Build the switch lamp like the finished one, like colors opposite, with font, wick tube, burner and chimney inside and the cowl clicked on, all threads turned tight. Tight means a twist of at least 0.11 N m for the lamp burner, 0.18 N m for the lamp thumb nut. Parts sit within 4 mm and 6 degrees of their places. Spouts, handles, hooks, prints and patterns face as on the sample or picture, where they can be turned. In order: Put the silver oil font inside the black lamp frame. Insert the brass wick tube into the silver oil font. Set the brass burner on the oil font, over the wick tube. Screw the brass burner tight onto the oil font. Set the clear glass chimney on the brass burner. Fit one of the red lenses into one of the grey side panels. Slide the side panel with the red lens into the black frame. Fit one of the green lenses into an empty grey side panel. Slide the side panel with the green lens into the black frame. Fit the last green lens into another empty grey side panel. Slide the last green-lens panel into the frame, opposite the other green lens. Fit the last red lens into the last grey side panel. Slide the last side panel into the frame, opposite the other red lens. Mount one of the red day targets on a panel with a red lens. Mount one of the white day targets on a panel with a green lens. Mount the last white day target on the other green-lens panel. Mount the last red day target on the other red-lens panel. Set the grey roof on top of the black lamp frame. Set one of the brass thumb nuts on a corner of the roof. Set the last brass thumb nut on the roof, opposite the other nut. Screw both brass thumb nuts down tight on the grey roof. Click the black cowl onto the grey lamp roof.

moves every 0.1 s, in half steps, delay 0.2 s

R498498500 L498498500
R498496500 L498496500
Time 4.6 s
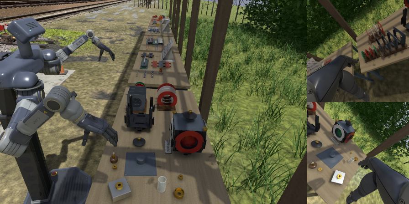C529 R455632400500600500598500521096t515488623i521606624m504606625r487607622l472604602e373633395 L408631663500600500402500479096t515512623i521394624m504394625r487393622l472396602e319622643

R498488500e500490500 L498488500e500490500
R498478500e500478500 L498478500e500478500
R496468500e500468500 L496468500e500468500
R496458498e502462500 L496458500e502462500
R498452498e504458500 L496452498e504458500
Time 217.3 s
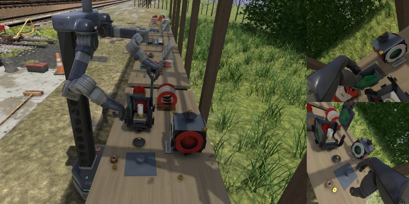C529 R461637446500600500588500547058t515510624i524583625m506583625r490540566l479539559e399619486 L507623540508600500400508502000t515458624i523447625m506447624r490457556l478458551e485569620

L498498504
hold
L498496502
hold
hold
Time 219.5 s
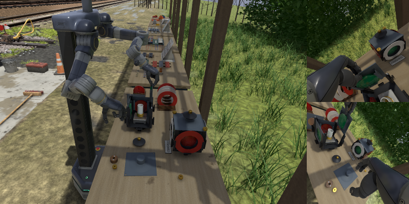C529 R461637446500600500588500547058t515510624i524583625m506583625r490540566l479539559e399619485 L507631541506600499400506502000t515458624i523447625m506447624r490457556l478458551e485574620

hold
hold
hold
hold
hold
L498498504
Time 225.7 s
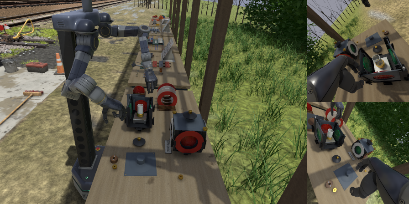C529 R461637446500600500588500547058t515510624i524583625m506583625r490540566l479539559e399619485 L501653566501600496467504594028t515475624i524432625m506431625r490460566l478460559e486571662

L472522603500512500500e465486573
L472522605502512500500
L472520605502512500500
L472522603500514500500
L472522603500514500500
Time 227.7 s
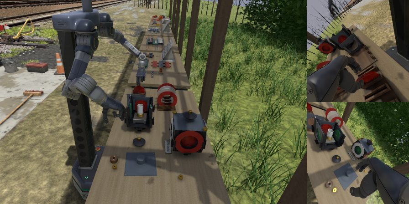C529 R461637447500600500588500547058t515510624i524583625m506583625r490540566l479539559e399619485 L479682656500600496503504600028t515475624i524432625m506431625r490460566l478460559e425591714

hold
hold
L500500500
hold
hold
L498500500
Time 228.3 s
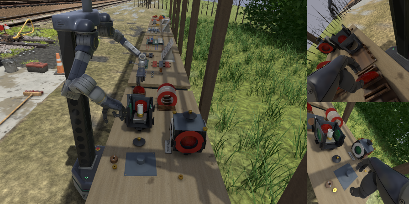C529 R461637447500600500588500547058t515510624i524583625m506583625r490540566l479539559e399619485 L479681656500600496503504600028t515475624i524432625m506431625r490460566l478460559e425591714

hold
L498502500t500497500i500503500m500503500
L498512500t500496500i500504500m500504500
L498522500i500504500
L498528498t500496500i500504500m500504500
L500528500i500504500m500504500
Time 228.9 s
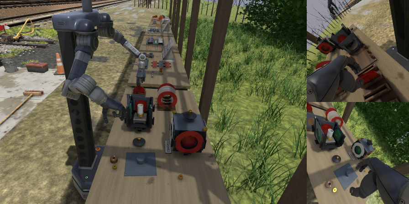C529 R461637447500600500588500547058t515510624i524583625m506583625r490540566l479539559e399619485 L479683656500600496503504600022t515472624i524435625m506434625r490460566l478460559e426592713

L500522500t500497500i500504500m500504500
L498512500t500497500i500505500m500504500
Lt500497500i500505500m500504500
Lt500497500i500505500m500504500
Lt500496500i500505500m500504500
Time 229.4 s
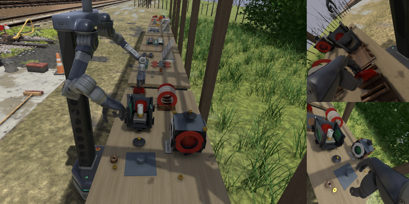C529 R461637447500600500588500547058t515510624i524583625m506583625r490540566l479539559e399619485 L479689655500600496503504600012t515467624i524441625m506440625r490460566l478460559e426596711

Li500505500m500504500
Lt500501500i499500500m500504500
Lm500505500
Lt502476491i497512495m499509495r500500499l501500499
Lt506455475i495524489m499518488r500500497l501500498
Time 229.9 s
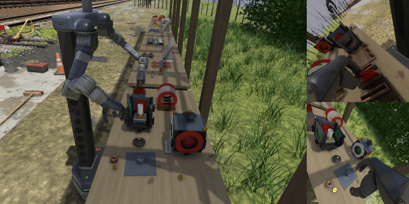C529 R461637447500600500588500547058t515510624i524583625m506583625r490540566l479539559e399619485 L479689655500600496503504600006t515467625i524445626m506445625r490460566l478460559e426596711

L498492502t510445458i493530482m498525481
L498480502r500500497l501500497
L498472502i492531481m499526481r500500497e506478508
L498470500t510448460l500500498
L498480500r500500497l500500498
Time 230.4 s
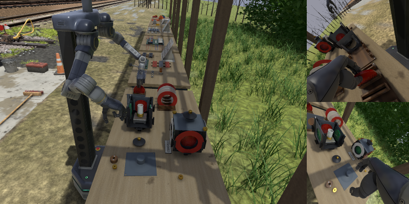C529 R461637447500600500588500547058t515510624i524583625m506583625r490540566l479539559e399619485 L479686655500600496503504600001t515462623i524447626m506446625r490460563l479460556e426595712

L498492502
Lr500499497l500499498
hold
L498496502
L498476502r500499498l500499498
L498454500
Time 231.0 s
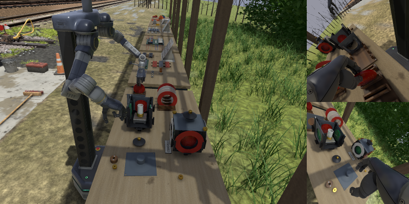C529 R461637447500600500588500547058t515510624i524583625m506583625r490540566l479539559e399619485 L479683655500600496503504600001t515462623i524447626m506447625r490459558l479460553e426592713

L498440488
L497436472r499499499e510456510
L495448446
L496462420
L496470404498500500500e552492489
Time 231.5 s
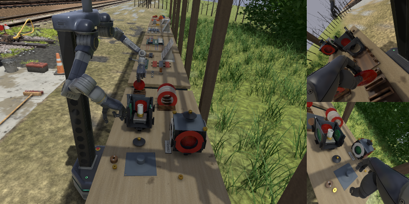C529 R461637447500600500588500547058t515510624i524583625m506583625r490540566l479539559e399619485 L479671653500600496503504600001t515462623i524447626m506446625r490458556l478459551e426584716

L496470400e562488485
L494470400496498500500e570484479
L494470400e579480472
L492470402i491532480m498526481r500499500e583480464
L494470402498500500500e587478454
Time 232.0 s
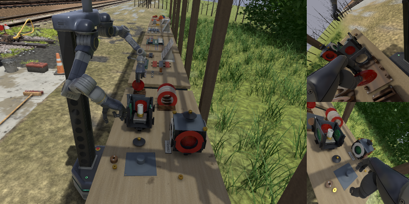C529 R461637447500600500588500547058t515510624i524583625m506583625r490540566l479539559e399619485 L478662627500600495503505600001t515462623i524447626m506446625r490458556l478459551e441580712

L494470404496500500500e585478444
L494474410e579478438
L495490428498498500500e563488443
L495508450e543502457
L497526474e525516470
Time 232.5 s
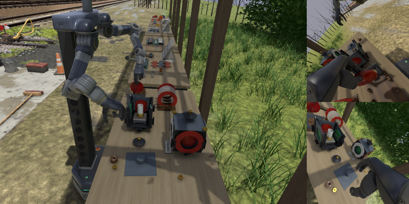C529 R461637446500600500588500547058t515510624i524583625m506583625r490540566l479539559e399619485 L477655601500600494503506600001t515463623i524447626m506447625r490457556l478459551e464573698

L496536492e510524484
L498524502e502518494
L498508504e500506500
L498500502e500502500
hold
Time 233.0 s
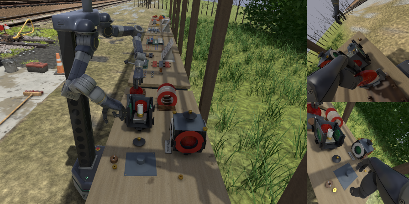C529 R461637446500600500588500547058t515510624i524583625m506583625r490540566l479539559e399619485 L477661593500600493502507600001t515463623i524447626m506447625r490457556l478459551e471576691

L498498500498500500500
L496504500
L496508500496500500500
L498510500
L498510502498498500500
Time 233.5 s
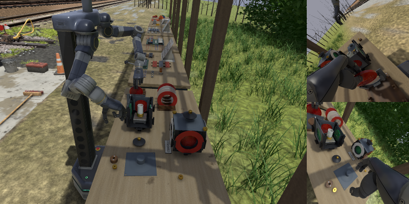C529 R461637446500600500588500547058t515510624i524583625m506583625r490540566l479539559e399619485 L477661593500600492502508600001t515463623i524447626m506447625r490457556l478459551e471577691

L496510502
L498510502
L498510500
L498510500e502504498
L498508502e502504496
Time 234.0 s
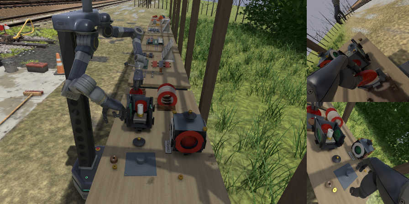C529 R461637446500600500588500547058t515510624i524583625m506583625r490540566l479539559e399619485 L476664592500600491501509600001t515463623i524447626m506447625r490457556l478459551e470580691

Li491533479e500502500
hold
hold
L496512502
L496524500
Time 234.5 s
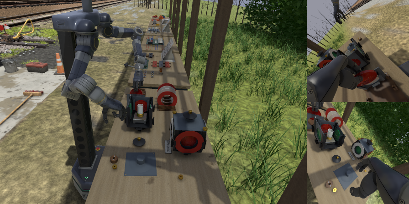C529 R461637446500600500588500547058t515510624i524583625m506583625r490540566l479539559e399619485 L477666592500600491501509600001t515463623i524447626m506447625r490457556l478459551e470581691

L498524494500502498500
L498516490
L496508486e512504482
L496504486e512502482
L498500490e508500490
